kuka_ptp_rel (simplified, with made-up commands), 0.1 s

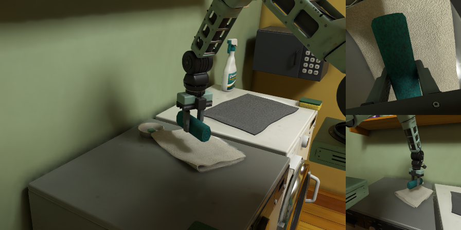R joints 15 48 -5 100 7 32 4, 713 -288 930, 0 0 -100, -48 -88 0, 40. Torso joints 778. Camera 234 676 1400, 47 -80 -37, -85 -52 5

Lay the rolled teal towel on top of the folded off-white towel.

PTP_REL {A1 0.87, A2 -0.10, A3 0.34, A4 0.29, A5 -0.47, A6 -0.21, A7 -1.46}
GRIP(38.3)
